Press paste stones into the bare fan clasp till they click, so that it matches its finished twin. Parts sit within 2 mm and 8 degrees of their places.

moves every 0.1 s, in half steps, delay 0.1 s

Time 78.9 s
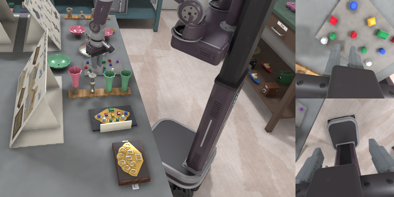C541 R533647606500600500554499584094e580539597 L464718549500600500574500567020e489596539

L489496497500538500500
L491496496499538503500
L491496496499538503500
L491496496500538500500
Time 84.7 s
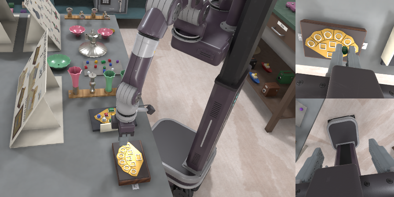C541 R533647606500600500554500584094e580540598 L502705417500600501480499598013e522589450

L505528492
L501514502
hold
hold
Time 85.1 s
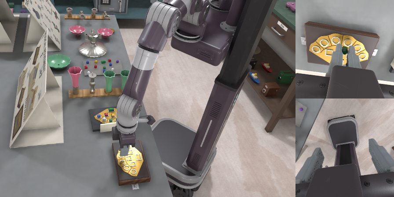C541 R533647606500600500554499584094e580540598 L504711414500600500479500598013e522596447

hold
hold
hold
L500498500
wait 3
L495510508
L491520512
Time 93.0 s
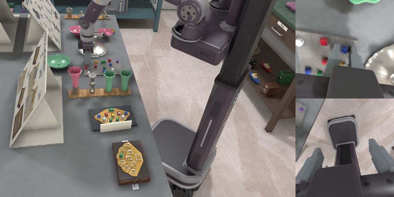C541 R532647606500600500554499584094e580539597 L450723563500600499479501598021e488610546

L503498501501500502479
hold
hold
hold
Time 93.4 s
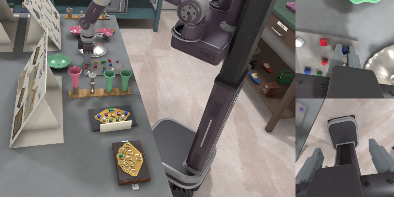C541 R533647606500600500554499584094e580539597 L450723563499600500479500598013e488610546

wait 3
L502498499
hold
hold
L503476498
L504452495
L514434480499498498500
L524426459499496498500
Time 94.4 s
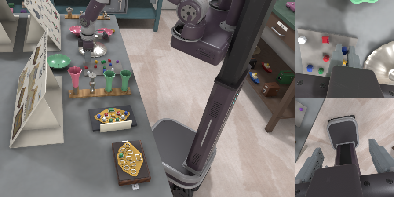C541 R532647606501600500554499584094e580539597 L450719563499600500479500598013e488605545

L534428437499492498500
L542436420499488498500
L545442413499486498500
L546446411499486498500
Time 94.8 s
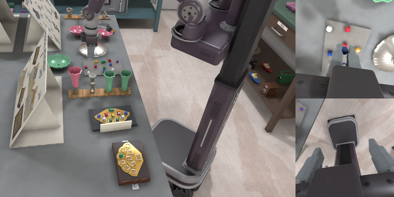C541 R533647606501600500554500584094e580539597 L457704551499600500474499596013e491587538

Re498502501 L547452408499486498500e514436442
L546454406499486498500
L545458405499486498500
L545466402499486498500
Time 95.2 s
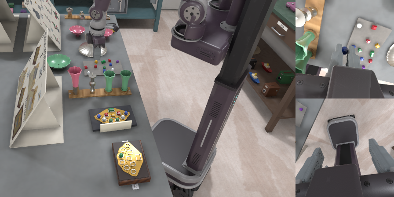C541 R533647606501600500554499584094e580540597 L466694532499600501464499593013e495573525

L547476401496488498500
L548488398496488498500
L548500398497486499500
L545508397497486499500
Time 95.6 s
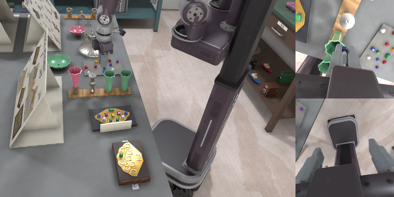C541 R533647606501600500554500584094e580540598 L475689510500600501455499589013e500566511

L544512396497486499500
L547516396499486498500
L545518397498486501500
L545520397497486499500
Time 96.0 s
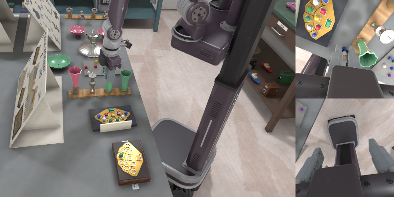C541 R532647606501600500554500584094e580540598 L484691489500600501446499584013e503567494

L544522396497486499500
L542520397497486499500
L542520397497486499500
L542522397497486499500
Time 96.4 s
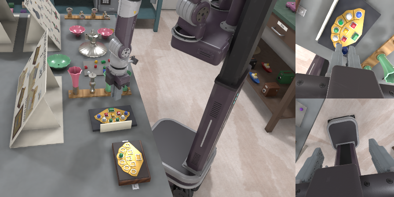C541 R532647606500600500554500584094e580540598 L493696467500600501438499578013e508571477

L540522398497486499500
L540522398497486499500
L540528400497488499500
L537536404497490499500
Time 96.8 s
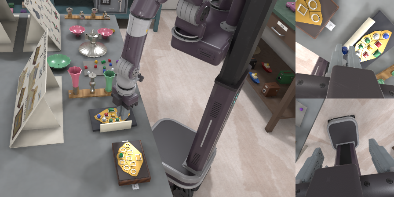C541 R533647606500600500554500584094e580540598 L501701445500600501430499572013e516578462

L530544423497492499500
L521546447
L511540472
L505528490
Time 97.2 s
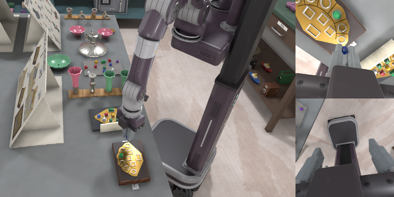C541 R533647606500600500554500584094e580540598 L507710429500600501426500568013e521589452

L502514499
hold
hold
hold
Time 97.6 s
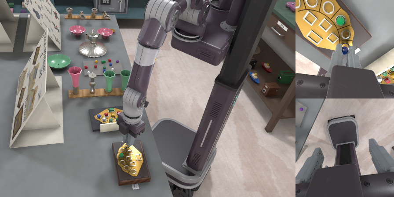C541 R533647606500600500554499584094e580540598 L508714428500600500426500568013e521592451

L501504502
L498510501
L498512501
L500510500
L503510501
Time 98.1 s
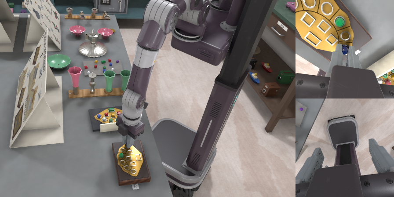C541 R533647606500600500554499584094e580540598 L507716428500600500426500568013e521594450

L501510502
L501514502
hold
hold
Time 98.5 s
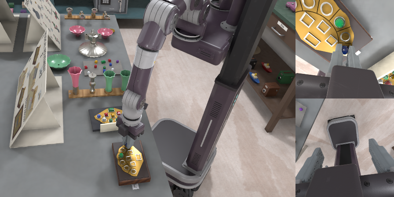C541 R533647606500600500554500584094e580540598 L507717428500600499426501568013e521595450

L501506502
L501502502
L501498502
L501494502
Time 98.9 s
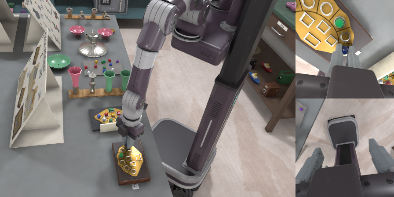C541 R533647606500600500554499584094e580540598 L507717428500600500426500568013e521595450

hold
hold
L501494502501500502510
L501494502501500502505
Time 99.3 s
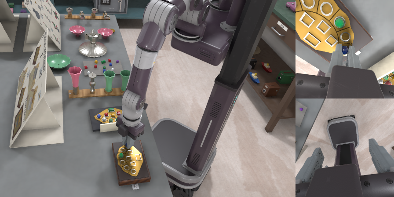C541 R533647606500600500554499584094e580540598 L507717428500600500426500568014e521595450

hold
hold
L501488502
L500466504
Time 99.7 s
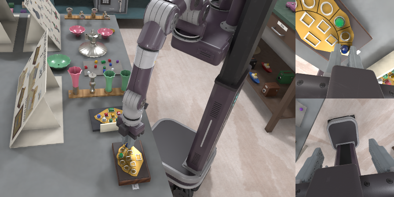C541 R533647606500600500554499584094e580540598 L507716428500600500426500568018e521595450

L494448525
L483442557500502500500
L476446583500504500503
L471458598502506499500
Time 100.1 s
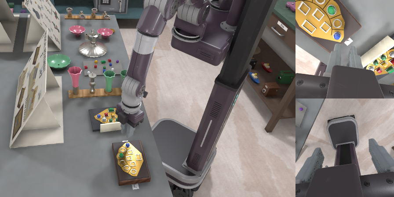C541 R533647606500600501554499584094e580540598 L505706436499600499427500568018e520585455

L468468604502506499500
L465472608502508499500
L465474608502508499500
L465474608503506501500
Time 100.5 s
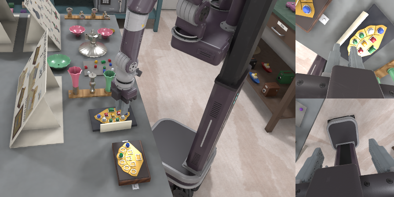C541 R533647606501600501554499584094e580540597 L497698460500600499431501572021e511574472

L464474609503506501500
L464474609501508502500
L463474607501508502500
L460474607503506501500
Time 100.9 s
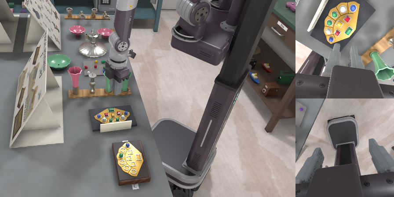C541 R533647606501600501554499584094e580540597 L489693483500600499435501576021e504568490

L457476606503506501500
L457478606503508501500
L455482607503508501500
L453490606503506501500
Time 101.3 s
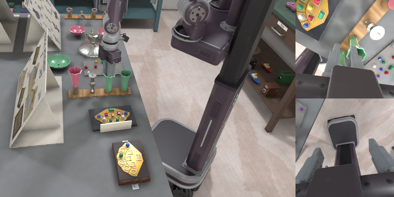C541 R532647606501600501554499584094e580540597 L481689502500600499438501579021e502565503

L451504603503506501500
L449522597503508501500
L448542591503508501500
L448558584503506501500
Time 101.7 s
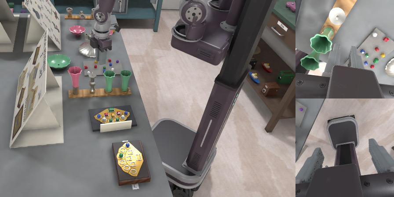C541 R532647606500600500554499584094e580540597 L470692523500600499442501582021e497569518

L449568574503506501500
L450576564503506501500
L458580549501506502500
L469576533
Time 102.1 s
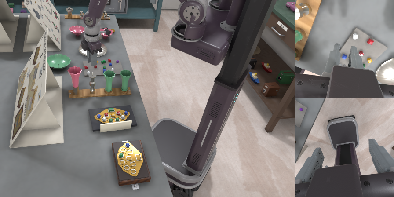C541 R532647606500600500554499584094e580540597 L458707537501600499446501584021e489585529

L482562520502502503500
L492542510
L499524503
hold
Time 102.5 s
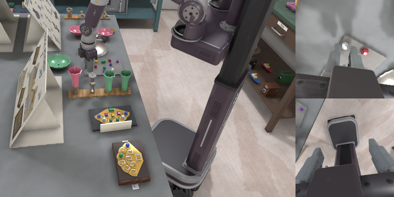C541 R532647606500600500554499584094e580540597 L455719541501600500447501585021e485599533

hold
hold
L501508502
L499516503
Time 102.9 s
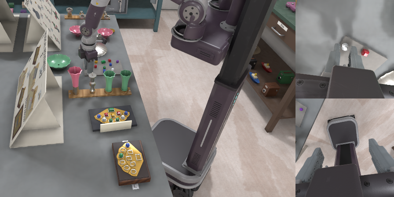C541 R533647606500600500554499584094e580540597 L455720541500600500447500585021e485600533

L501516502
L503510501
L502504499
hold
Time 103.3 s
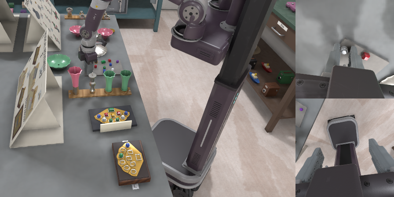C541 R532647606500600500554499584094e580540597 L455723542500600500447500585021e485603533

hold
L503498501500500500479
hold
hold
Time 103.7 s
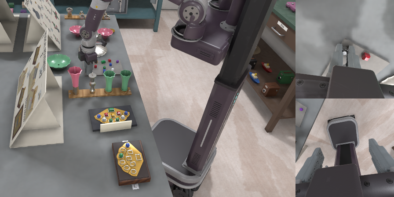C541 R532647606500600500554499584094e580540597 L455723541500600500447500585013e485604533

hold
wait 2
L503476501
L503452498
L513426487500498500500
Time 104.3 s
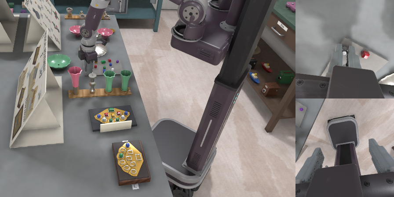C541 R532647606501600500554499584094e580540597 L455719541500600500447500585013e486599533

L526412474500496500500
L539410460499494498500
L545414447499490498500
L549424435499488498500
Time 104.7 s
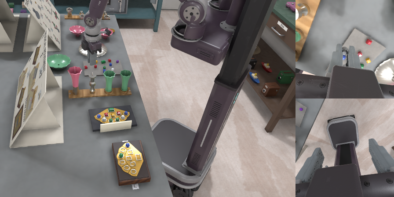C541 R533647606501600500554499584094e580540597 L460703535499600500444499583013e490585529

L549434427499490498500
L550448418499490498500
L551462410499490498500
L551482403499490498500
